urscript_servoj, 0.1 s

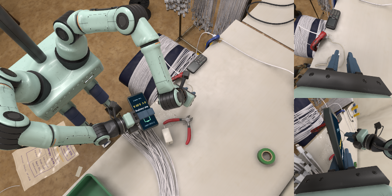R joints -5 52 11 108 107 36 -72, 406 155 107, 26 90 -34, 27 27 92, 13. L joints 16 48 22 80 103 -78 135, 458 339 75, -7 58 -81, 99 12 0, 28. Torso joints 308. Camera 690 -8 986, -35 21 -91, 71 69 -12
servoj([-0.0923, 0.9022, 0.1984, 1.8785, 1.8704, 0.6293, -1.2647]) # right
rq_move(221) # right
servoj([0.2792, 0.8427, 0.3926, 1.3996, 1.7967, -1.3581, 2.3480]) # left
rq_move(180) # left
set_torso([0.308])

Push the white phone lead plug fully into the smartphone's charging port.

servoj([-0.0925, 0.9010, 0.1986, 1.8795, 1.8704, 0.6288, -1.2635]) # right
rq_move(255) # right
servoj([0.3101, 0.7551, 0.3894, 1.6024, 1.6812, -1.2270, 2.3121]) # left
